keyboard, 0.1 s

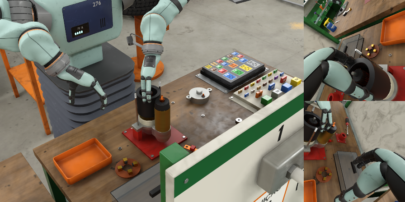R -186 543 726, 0 100 0, 98 0 -20, 74, tips 12 -4 105, 18 82 106, 3 82 105. L -33 623 883, 0 100 0, 11 0 99, 70, tips 13 1 106, 18 -82 106, 3 -81 105. Base. Camera 795, -2 60 80, 100 3 0

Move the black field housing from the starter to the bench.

L> a1 r6 s1 x15
